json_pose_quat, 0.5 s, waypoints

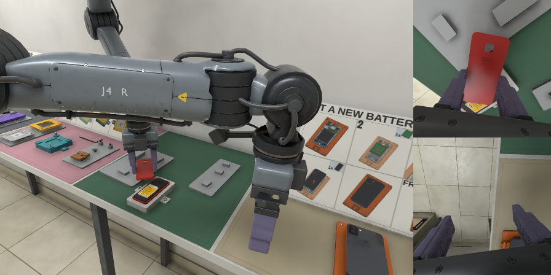R 460 -180 180, 0 0 -100, 22 98 0, 94. L 177 133 60, 7 -2 -100, 96 26 6, 49. Base. Camera 366 -497 470, -1 90 -43, 100 4 6
{"right": {"position": [0.460, -0.180, 0.180], "rotation": [0.002, -0.111, -0.994, 0.002], "gripper": 0.094}, "left": {"position": [0.177, 0.133, 0.060], "rotation": [0.032, 0.608, 0.793, 0.013], "gripper": 0.049}, "base": [0.000, 0.000, 0.000]}

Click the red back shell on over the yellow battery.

{"right": {"rotation": [0.002, -0.110, -0.994, 0.001]}, "left": {"position": [0.200, 0.075, 0.055], "rotation": [0.019, 0.826, 0.563, 0.024], "gripper": 0.040}, "base": [0.000, 0.000, 0.001]}
